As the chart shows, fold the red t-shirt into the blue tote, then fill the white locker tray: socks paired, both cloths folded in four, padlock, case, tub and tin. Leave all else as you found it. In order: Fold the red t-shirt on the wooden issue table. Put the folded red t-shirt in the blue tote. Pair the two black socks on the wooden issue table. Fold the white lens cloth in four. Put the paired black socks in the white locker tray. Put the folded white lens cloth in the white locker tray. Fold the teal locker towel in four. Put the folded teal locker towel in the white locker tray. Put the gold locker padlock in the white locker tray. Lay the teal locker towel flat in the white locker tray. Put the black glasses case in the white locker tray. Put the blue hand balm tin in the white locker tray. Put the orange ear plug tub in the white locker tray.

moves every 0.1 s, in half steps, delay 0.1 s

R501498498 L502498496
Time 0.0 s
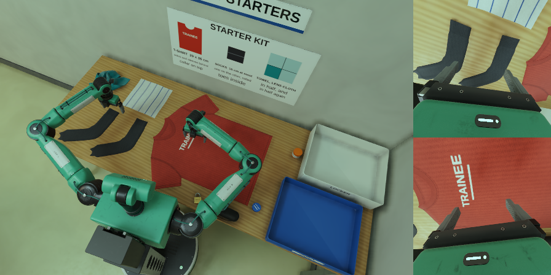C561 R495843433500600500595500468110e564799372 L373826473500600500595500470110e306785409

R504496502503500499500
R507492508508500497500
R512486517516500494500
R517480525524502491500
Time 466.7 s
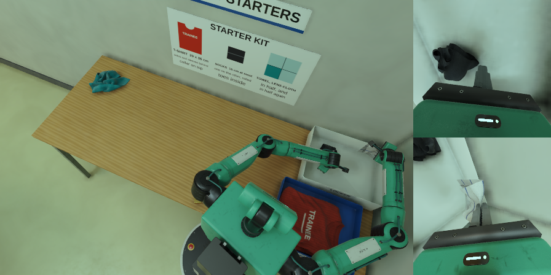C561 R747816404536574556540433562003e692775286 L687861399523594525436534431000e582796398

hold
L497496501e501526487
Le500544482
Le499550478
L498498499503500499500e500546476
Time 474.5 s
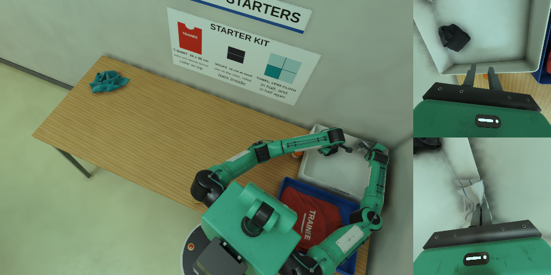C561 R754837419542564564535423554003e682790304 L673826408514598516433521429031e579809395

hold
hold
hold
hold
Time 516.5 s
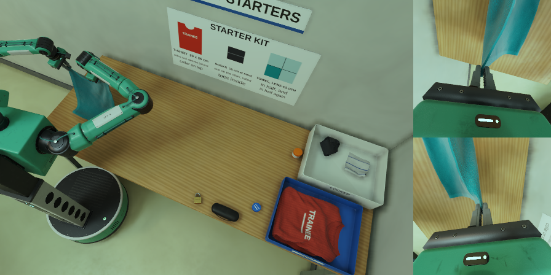C561 R364799503509597521538477589004e430754434 L306799528509597521461523411008e209760516

R512530532495500502500 L513530533493498501500
R512530532493500501500 L513530533495500502500
R513530533492500503500 L512530532494500504500
R513532533494502504500 L512530532494500504500e525510503
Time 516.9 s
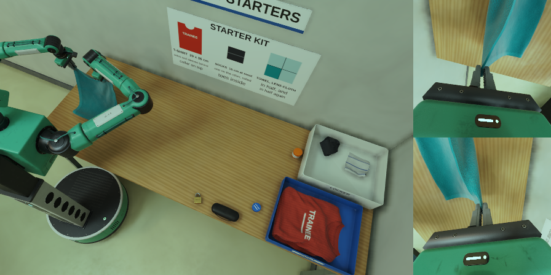C561 R367806510508598517538481590004e429758437 L309806535508598516461518410008e213765517

R513530533494502504500e488512521 L513530533495500502500
R512530532492500503500 L513530533495500502500
R512528532492500503500 L513528533495500502500
R513530533495500502500 L513530533494500504500
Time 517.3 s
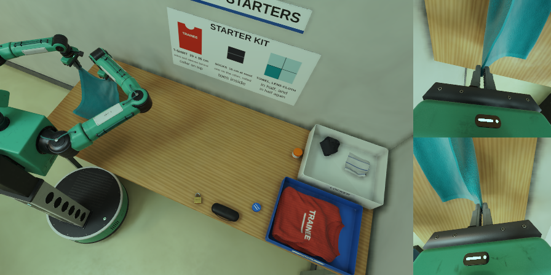C561 R370813517505599512539487591004e427760441 L313813542505599512461513409008e218767518

R513530533495500502500 L513530533494500504500
R513530533494500504500 L514530531493500501500
R513530533492500503500 L512530532493500501500
R512530532492500503500 L511530534495500502500
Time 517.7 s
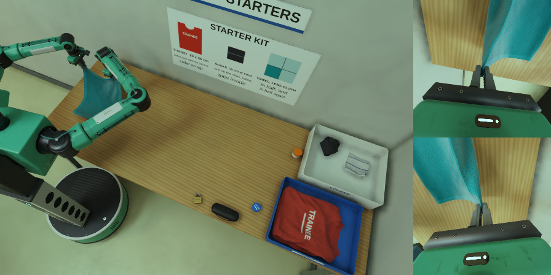C561 R373819525503600507539492592004e425764445 L316820549503600506460507408008e225771518

R512530532494500504500 L513530535494500504500
R511528529494500504500 L512528530494500504500
R509522524495500502500 L510520522
R506514516e484504519 L506512516497500501500
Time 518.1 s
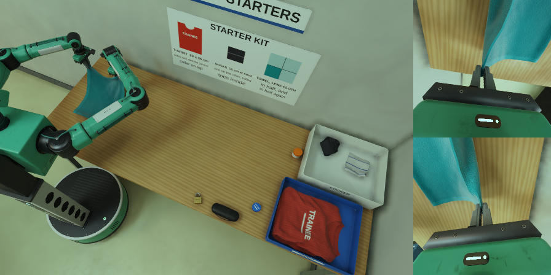C561 R376826532501600502540498592004e421768450 L319826557501600501460501408008e233774518

L501504507
hold
L497500496
R498498499497500501500
